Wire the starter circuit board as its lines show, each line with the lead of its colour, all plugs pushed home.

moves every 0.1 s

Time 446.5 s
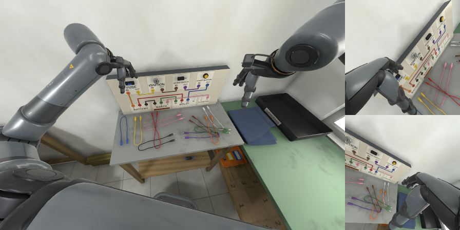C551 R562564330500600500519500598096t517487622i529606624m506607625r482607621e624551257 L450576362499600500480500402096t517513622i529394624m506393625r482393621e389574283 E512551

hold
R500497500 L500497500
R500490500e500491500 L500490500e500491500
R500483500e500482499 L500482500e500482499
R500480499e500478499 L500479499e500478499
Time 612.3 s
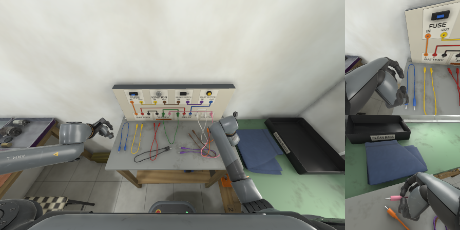C549 R588660346490585551569543442000t517537607i525553608m506545564r486543556e571621249 L418631335535593512557489419010t517472607i526435609m506456575r487460567e375535246 E500549

R490458490511492526500t501505498e504502479
R489456490510492527500t501506498i499494497e508500485
R488455491508493528500t502507497e510499492
R483458493506493528500t502508497i500492496r500500499e509498499
R476465496504493526500t502508496i499492495e508497503
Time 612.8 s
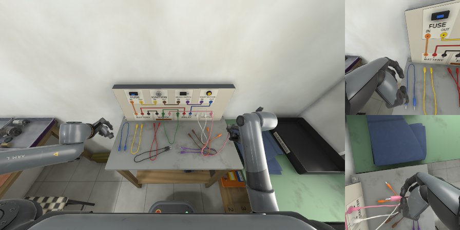C549 R578635341445559559543581460000t516538607i524553609m506545564r486543557e575621242 L418631335535593512557489419010t517472607i526435609m506456575r487460567e375535246 E500549

R465477503502494520500t502505498i500495497r500499500e502499506
R456491509501496513500t502503498i500496498m500499502r500499502e501499506
R452501513500498507500m500499503r500499503e497500506
R453507514m500499504r500499503e490501509
R453509514500500502500e490501510
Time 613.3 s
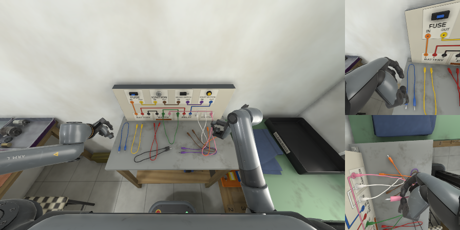C549 R553633347432547556531588463000t516538607i524553609m506544567r487541559e574621245 L419631335535593512557489419010t517472607i526435609m506456575r487460567e375535246 E500549

R453509514500500502500m500500501e497500510
R454509514500499502500m500500499r500501499e495499512
R454509514500499502500e490499514
R453509514500500502500r500501500e496498516
R453508514500500502500m500500501r500500501e495498517
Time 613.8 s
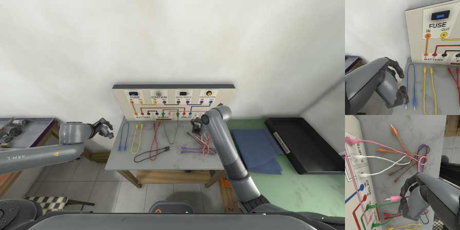C549 R527637355430545556528589463000t516537607i524553609m506544567r487542559e570621252 L419631335535593512557489419010t517472607i526435609m506456575r487460567e375535246 E500549

R454508514501500502500e486498517
R454508514501500502500m500500502r500499502e480498517
R454509514500499502500
R454510515500499502500
R456514516
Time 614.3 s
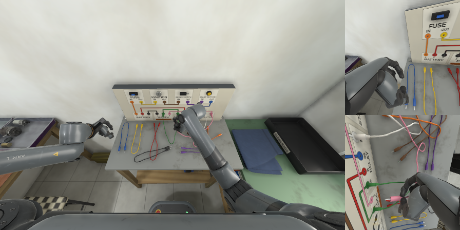C549 R501643363428542555525590463000t516537607i524553609m506544569r487541561e560619263 L419631335535593512557489419010t517472607i526435609m506456575r487460567e375535246 E500549

R462519517500500501500
R472523518
R483524518
R492520515
R498515511
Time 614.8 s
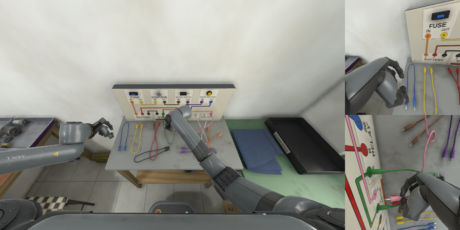C549 R489654372428542555524590463000t516537607i524553609m506544569r487541561e551615271 L419631335535593512557489419010t517472607i526435609m506456575r487460567e375535245 E500549

R500508505
hold
R501500500
Rm500500499r500500499e504500501
Rm500500498r500501498
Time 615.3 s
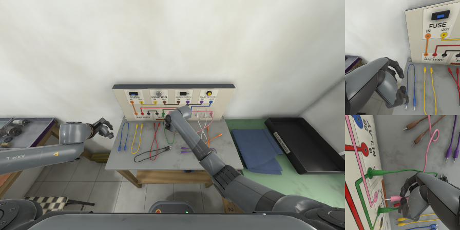C549 R489655373428542555524590463000t516537607i524553609m506544568r487541561e551614273 L419631335535593512557489419010t517472607i526435609m506456575r487460567e375535246 E500549

hold
R500500500500500501500m500501498r500501498
hold
R500500500
R500500505497502502500
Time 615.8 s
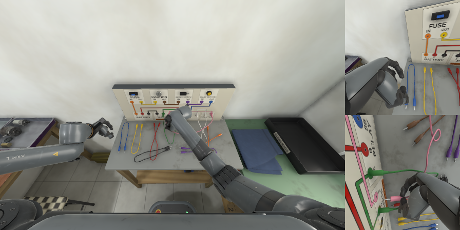C549 R489655373427541555523590463000t516537607i524553609m506545566r487542559e551614273 L419631335535593512557489419010t517472607i526435609m506456575r487460567e375535246 E500549

R500500510494504505500
R500500510494503505500
R501500508496502503500
R501499506
R502499503
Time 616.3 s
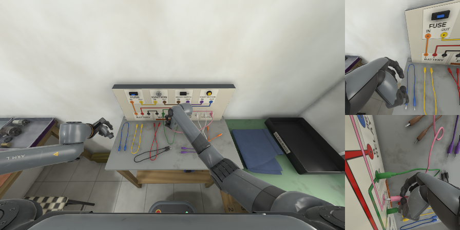C549 R489655378427541555516588455000t516537607i524553609m506545566r487542559e549611278 L419631335535593512557489419010t517472607i526435609m506456575r487460567e375535245 E500549

R502498502
R503498502
R505498502500501500500
R506497501
R506496501501501500500
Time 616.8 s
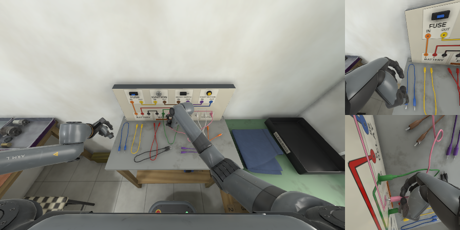C549 R491654378428541556516588455000t516537607i524553609m506545566r487542559e550611278 L419631335535593512557489419010t517472607i526435609m506456575r487460567e375535246 E500549

R506496502
R506497503501501500500t502505498
R506497504501502500500t502506498i499495497
Ri500494497
Rt503507497
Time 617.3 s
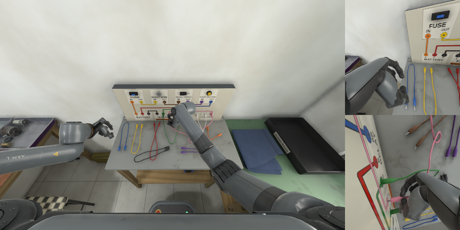C549 R494653379429541558515588456000t515538607i525554609m506545566r487542559e551612277 L419631335535593512557489419010t517472607i526435609m506456575r487460567e375535246 E500549

Ri499493496
R500499502t503508496i499492495
Ri499491495m500500499r500500499
hold
Rt504509496m500500498
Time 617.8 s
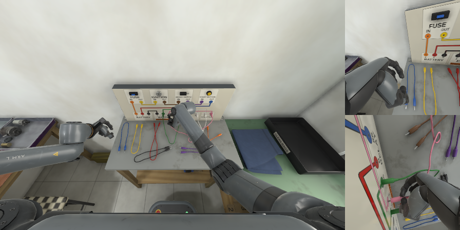C549 R494653379429541558515588456000t515538607i524553609m506545565r487542558e551611277 L419631335535593512557489419010t517472607i526435609m506456575r487460567e375535246 E500549

hold
hold
Rt504509495i499490494r500501499
hold
hold
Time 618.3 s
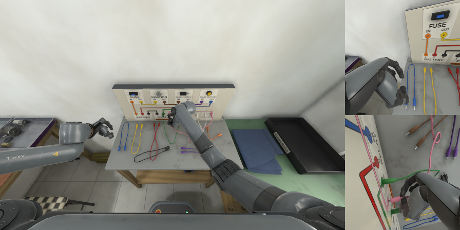C549 R494653379429541558515588456000t515539608i524553609m506545564r486543557e551611277 L419631335535593512557489419010t517472607i526435609m506456575r487460567e375535246 E500549

hold
hold
hold
hold
R499499503
R499498506
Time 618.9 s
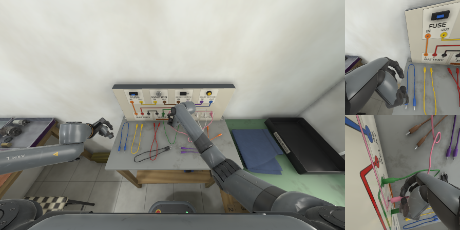C549 R493653380429541558515588455000t515539608i524553609m506545564r486543557e551611278 L419631335535593512557489419010t517472607i526435609m506456575r487460567e375535246 E500549

R499498510
R500498514
R500498514
R501499514
R500499511
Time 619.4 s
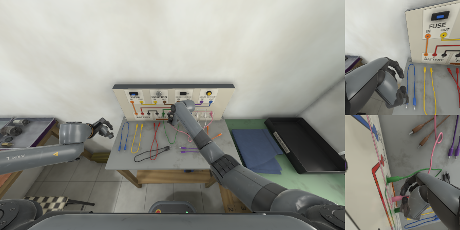C549 R493653383429541557515588455000t514541606i525555610m506545564r486543557e550609282 L419631335535593512557489419010t517472607i526435609m506456575r487460567e375535247 E500549

hold
R500499510
hold
R500499509 L501502502
R500499506t504502499i500493496m500500502r500499502 L506506498499500501500
R501499502t503493501i500503498m500499507r500497506 L512510493499501503500
R501500501t503488502i501509499m500500508r500499507 L518514487498502504500
